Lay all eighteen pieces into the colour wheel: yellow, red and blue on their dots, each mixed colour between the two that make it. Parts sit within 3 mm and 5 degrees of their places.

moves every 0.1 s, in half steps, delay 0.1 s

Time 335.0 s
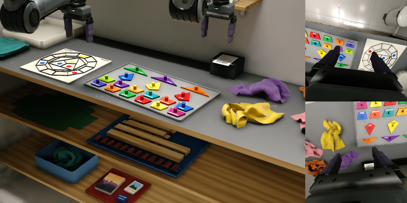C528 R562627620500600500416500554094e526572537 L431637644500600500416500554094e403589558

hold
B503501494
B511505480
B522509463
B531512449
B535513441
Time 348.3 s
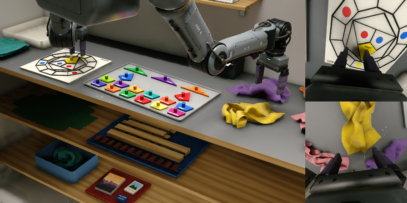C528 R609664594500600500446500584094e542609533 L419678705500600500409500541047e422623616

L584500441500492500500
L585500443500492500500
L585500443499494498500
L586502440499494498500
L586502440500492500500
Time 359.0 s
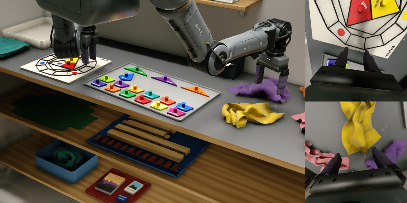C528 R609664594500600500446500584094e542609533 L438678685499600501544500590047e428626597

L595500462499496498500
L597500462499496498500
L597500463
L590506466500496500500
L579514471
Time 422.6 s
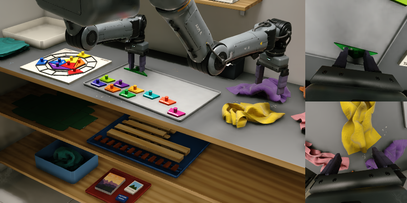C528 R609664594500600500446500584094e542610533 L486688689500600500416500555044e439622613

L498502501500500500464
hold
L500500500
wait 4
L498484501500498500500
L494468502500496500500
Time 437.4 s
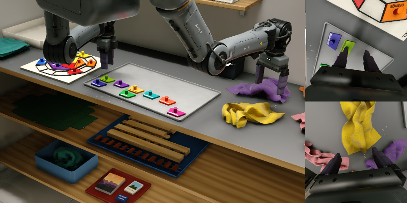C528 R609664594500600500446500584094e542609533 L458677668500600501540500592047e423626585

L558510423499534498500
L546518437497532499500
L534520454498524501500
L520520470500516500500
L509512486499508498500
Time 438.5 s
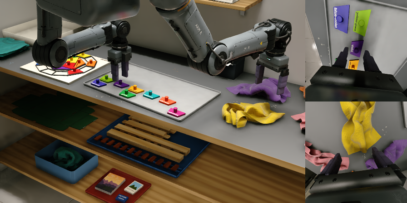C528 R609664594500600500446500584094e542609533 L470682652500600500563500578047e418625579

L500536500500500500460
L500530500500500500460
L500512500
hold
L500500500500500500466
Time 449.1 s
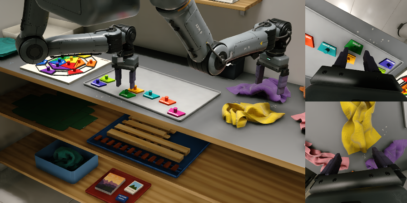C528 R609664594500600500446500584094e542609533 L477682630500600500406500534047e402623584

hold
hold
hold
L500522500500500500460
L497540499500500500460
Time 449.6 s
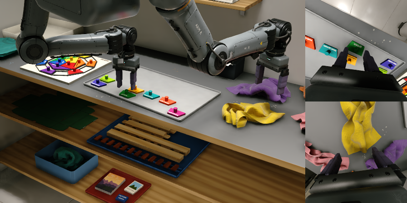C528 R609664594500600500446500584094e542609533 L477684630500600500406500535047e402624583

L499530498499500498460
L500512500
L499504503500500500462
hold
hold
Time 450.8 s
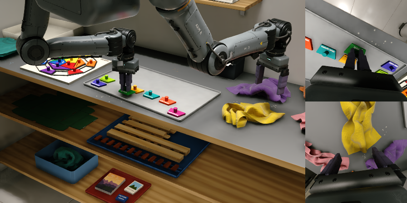C528 R609664594500600500446500584094e542609533 L476682631501600500405501532013e402623583

L460464546500482500500
L445474563501478502500
L437486575501476502500
L433496580500474500500
L433500580500474500500
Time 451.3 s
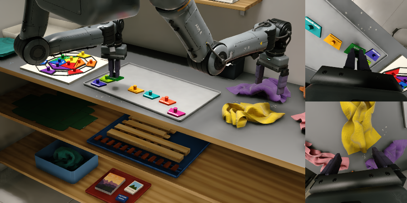C528 R609664594500600500446500584094e542609533 L461676648501600500401501511013e404624581

L431502581501476502500
L429502582501476502500
L431500581500476500500
L431500581500476500500
L431500581501476502500
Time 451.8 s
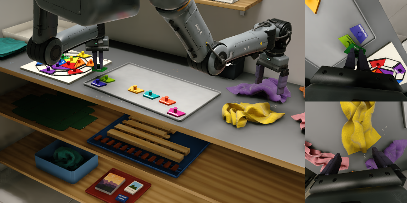C528 R609664594500600500446500584094e542609533 L442676670501600499401501488013e414626588

L429500582501476502500
L429500582501476502500
L431498581503476501500
L432498583503476501500
L431500581500476500500
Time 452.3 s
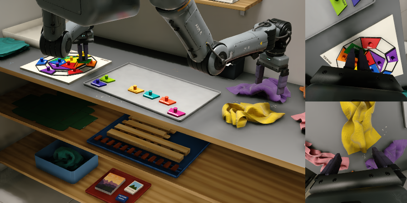C528 R609664594500600500446500584094e542609533 L423676693500600500406500465013e418625606

L431500581500476500500
L431498581501476502500
L429498582501476502500
L429500582501476502500
L432500579503476501500
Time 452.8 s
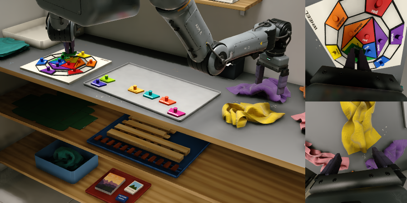C528 R609664594500600500446500584094e542609533 L403676716500600499417500444013e419617629

L440500571503476501500
L448502559500478500500
L461510543500484500500
L477514529501490502500
L490512513501494502500
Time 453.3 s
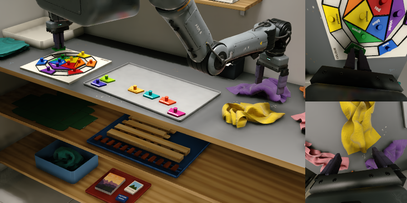C528 R609664594500600500446500584094e542609533 L391678730501600499427500431013e416606646

hold
hold
hold
hold
L502514499
L502530499500498500500
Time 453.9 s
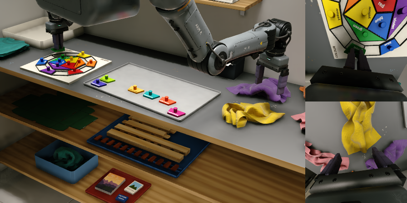C528 R609664594500600500446500584094e542609533 L390679731500600500429500430013e416604648

L502530499
L500522500
L500516500
L500510500
hold
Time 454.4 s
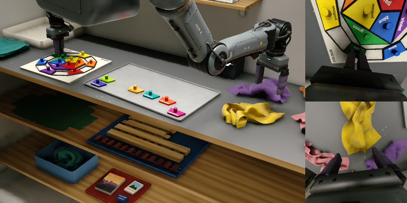C528 R609664594500600500446500584094e542609533 L391686730500600500429500429013e416602650

hold
L500502500500500500534
hold
hold
hold
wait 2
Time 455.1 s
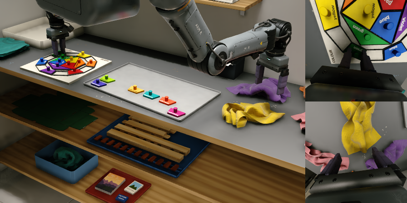C528 R609664594500600500446500584094e542609533 L391686730500600500429500429037e416602650

hold
hold
L500496500
L502484499500502500500
L503470497500504500500
L512464487500510500500
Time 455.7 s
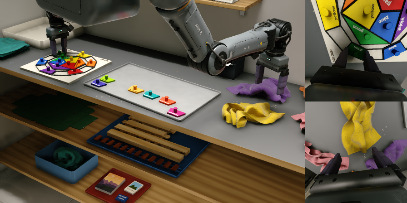C528 R609664594500600500446500584094e542609533 L391684730500600500429500430047e416604648

L525464475500516500500
L545480456500522500500
L561496443500526500500
L570502433500528500500
L574502427497528499500
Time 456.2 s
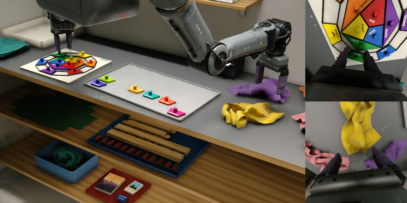C528 R609664594500600500446500584094e542609533 L402678720500600501417500445047e420617631

L576502427497528499500
L576502427500528500500
L576502427500528500500
L576502427499528498500
L577500428499528498500
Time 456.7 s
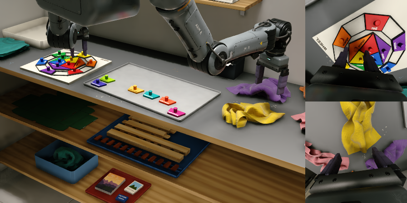C528 R609664594500600500446500584094e542609533 L423678700500600500405500469047e421625609

L575500429498526501500e487510445
L575500429498526501500e483506451
L575500429499528498500e485504452
L576500427499528498500
L576502427500528500500
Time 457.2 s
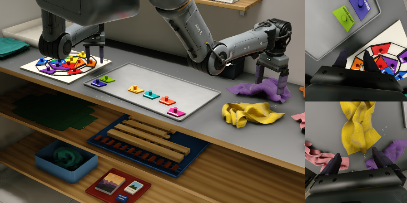C528 R609664594500600500446500584094e542610533 L442678682500600500400500492047e418626597

L575500429500528500500
L575500429499528498500
L577500428499528498500
L577500428500526500500
L575500429500526500500
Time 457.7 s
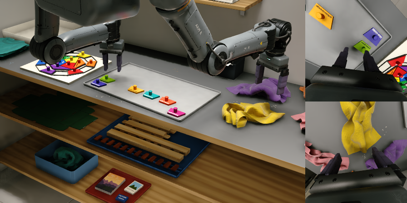C528 R609664594500600500446500584094e542610533 L463678661500600500402500519047e412626589

L573502430497528499500
L565508437497528499500
L557516447500524500500
L541520462500518500500
L527518476499512498500
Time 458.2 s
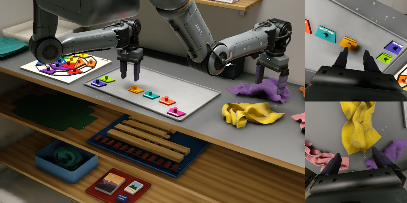C528 R609664594500600500446500584094e542610533 L482680643499600500410499543047e411626590

L515510488499506498500
hold
hold
hold
hold
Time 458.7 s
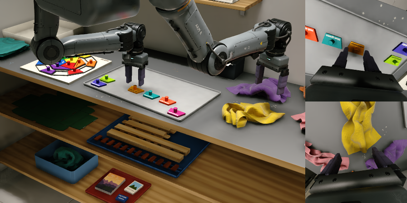C528 R609664594500600500446500584094e542610533 L486682640500600500412500548047e413626590

L498520501500500500460
L498538501500500500460
L500530500500500500460
L500512500500500500460
L499502503500500500471
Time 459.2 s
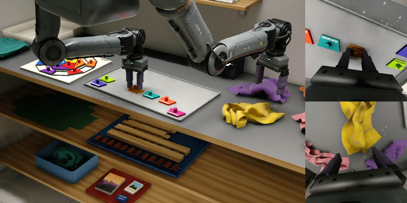C528 R609664594500600500446500584094e542610533 L485688640500600500412500548022e415626587

hold
hold
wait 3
L500486500
L497470503500502500500
L489458515500506500500
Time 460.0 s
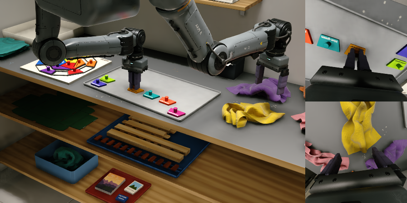C528 R609664594500600500446500584094e542610533 L485686640500600500413500548013e414626588

L480456530500508500500
L466462550500510500500
L453472566500512500500
L444486576500512500500
L440496582501512502500
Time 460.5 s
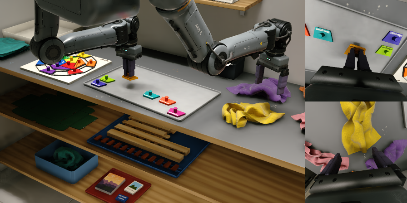C528 R609664594500600500446500584094e542610533 L478676651500600500417501555013e413626590

L439500585501512502500
L438500587502512499500
L440500586502512499500
L439500585501512502500
L438500587501512502500
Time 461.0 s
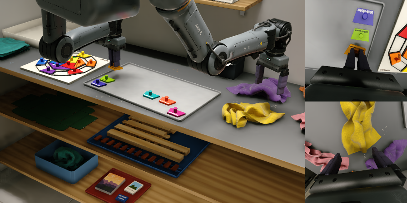C528 R609664594500600500446500584094e542610533 L461676674501600500424501565013e421627594

L438500587503512501500
L439500585502512499500
L439498585500512500500
L439498585501512502500
L441498584501512502500
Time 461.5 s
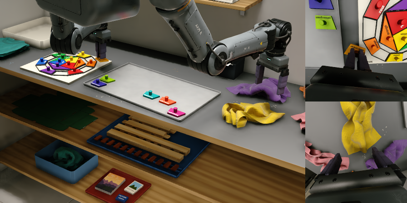C528 R609664594500600500446500584094e542610533 L444676698501600499432501573013e426625610

L446502575500512500500
L454504563502510499500
L466510546503508501500
L481514527501506502500
L492510512500504500500
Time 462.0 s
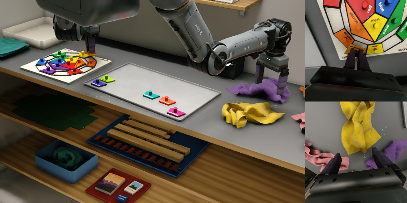C528 R609664594500600500446500584094e542610533 L430678717500600500440500580013e425618627

hold
hold
hold
hold
L500516500
L500532500500498500500
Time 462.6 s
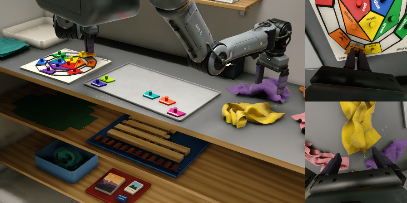C528 R609664594500600500446500584094e542610533 L429678718500600500441500581013e425618628

L502532499
L500522500
L500516500
L500510500
L500506500
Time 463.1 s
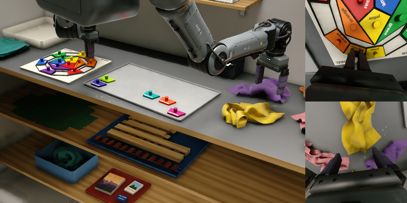C528 R609664594500600500446500584094e542610533 L429686718500600500441500580013e425618629

L500502500
hold
hold
L500502500500500500534
hold
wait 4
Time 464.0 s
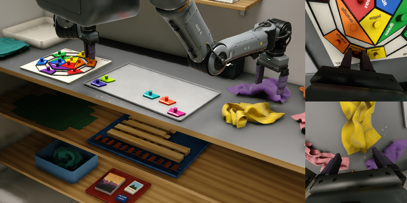C528 R609664594500600500446500584094e542610533 L429686718500600500441500580041e425618629

hold
hold
L500492500
L501476497500498500500
L507466491500494500500
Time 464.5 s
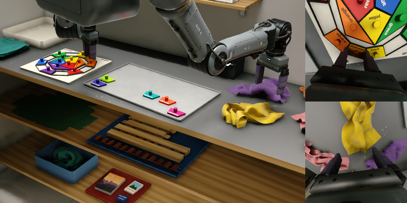C528 R609664594500600500446500584094e542610533 L429685718500600500440500580047e425618629

L518462480500490500500
L533472463500486500500
L549488444500482500500
L559498427500478500500
L567502420500478500500
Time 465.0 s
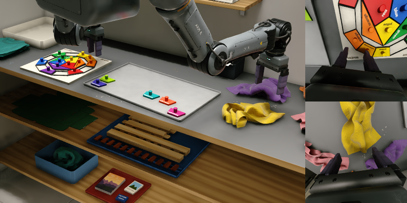C528 R609664594500600500446500584094e542610533 L440678706500600501429499570047e426623616

L569502419498478501500
L570500421498478501500
L571500418499478498500
L571502418499478498500
L571502418500480500500e481504469
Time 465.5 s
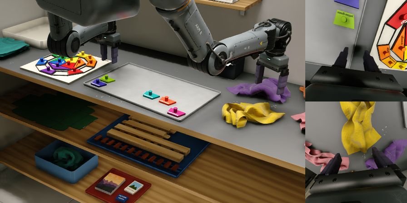C528 R609664594500600500446500584094e542610533 L459678683500600500415500553047e424626601

L570500421500480500500e478502478
L569500419500478500500
L571500418497478499500
L571500418497478499500
L571500418500478500500
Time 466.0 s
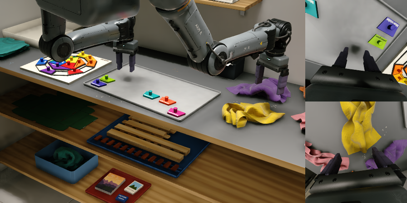C528 R609664594500600500446500584094e542610533 L479678660500600500406500535047e418626597

L569500419500478500500
L569500419499478498500
L571500420499480498500
L571500418500480500500
L571500418498478501500
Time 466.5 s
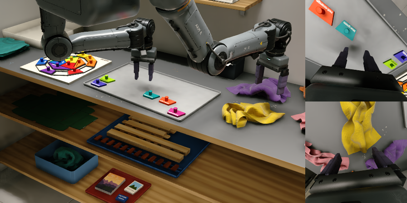C528 R609664594500600500446500584094e542610533 L496678640500600501401500517047e419626599

L571500420497478499500
L567504424499478498500
L557512432499480498500
L544518448500484500500
L531520464500488500500
